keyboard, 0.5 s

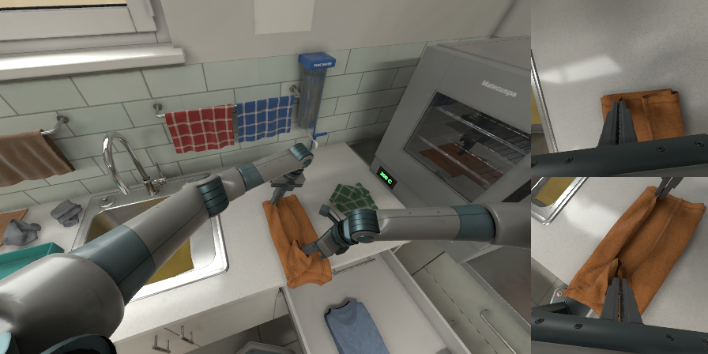R 144 686 326, -40 90 18, 72 18 67, 5. L 37 690 544, -31 95 1, 92 29 25, 2. Base. Head 8 45. Camera 1629, 0 71 71, 100 0 0

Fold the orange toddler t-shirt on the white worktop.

R> d24 r11 w7 z15 L> d21 r11 w6 z18
